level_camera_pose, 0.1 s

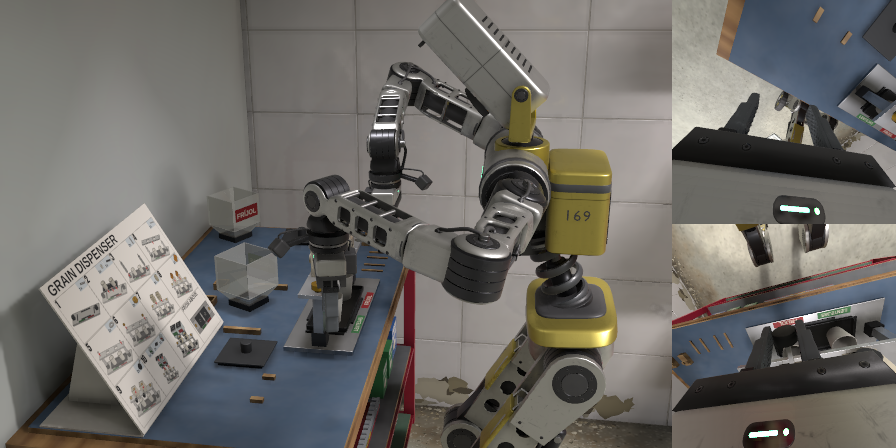R 94 678 1719, 4 100 -1, -20 0 -98, 32. L -28 651 1317, -1 100 0, -9 0 100, 66. Base. Camera 1628, -1 35 94, 100 3 0
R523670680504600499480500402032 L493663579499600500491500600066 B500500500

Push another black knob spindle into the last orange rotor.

R523670680504600499480500402022
